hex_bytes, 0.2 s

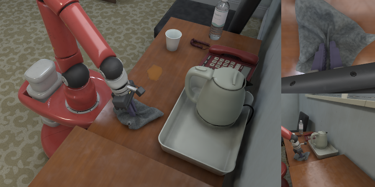R -29 778 584, 30 95 -9, -28 0 -96, 9. Camera 797, 0 75 66, 100 0 0

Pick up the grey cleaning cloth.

80F7F07E97F88047FAF63
